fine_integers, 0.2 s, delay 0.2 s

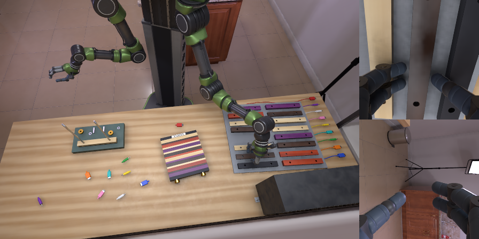R 359 -551 968, 62 -74 -26, 17 -20 97, 34, tips 0 -26 146, 12 25 146, -12 25 146. L 438 688 885, 0 0 -100, 93 37 0, 32, tips 0 24 144, 12 -25 146, -12 -25 146. Base. Camera 878 431 1923, -45 -15 -88, -32 95 0
35879,-55063,96846,17462,6413,4879,3432,0,-2649,14575,1151,2494,14647,-1152,2494,14647,43778,68813,88534,17637,25980,-27,3204,0,2447,14443,1152,-2480,14627,-1152,-2454,14631,0,0,0

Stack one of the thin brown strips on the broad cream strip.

35900,-55076,96823,17464,6411,4881,3403,0,-2614,14491,1151,2432,14638,-1151,2432,14638,43798,68836,88261,17645,25985,-27,2898,0,2079,14609,1152,-2087,14718,-1151,-2070,14721,3,-2,0
